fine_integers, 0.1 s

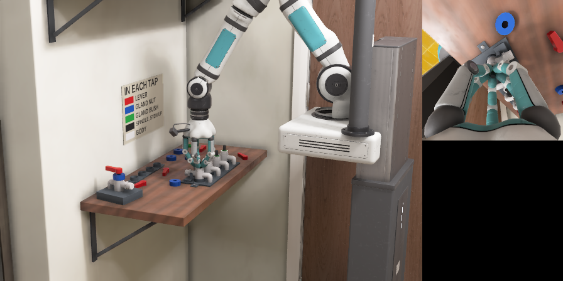R 473 116 69, 0 -1 -100, 13 -99 1, 13, tips 0 -14 146, 14 -4 147, 9 12 146, -9 11 146, -14 -4 146. Base. Camera -485 1873 666, 45 -86 -25, -89 -46 0
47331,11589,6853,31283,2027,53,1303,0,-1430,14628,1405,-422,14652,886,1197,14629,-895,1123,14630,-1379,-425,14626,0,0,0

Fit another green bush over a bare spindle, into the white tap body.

47380,11543,6661,31283,2031,62,37,0,-607,14202,195,123,13953,341,118,14015,-244,143,14021,-249,-82,13945,-6,8,4
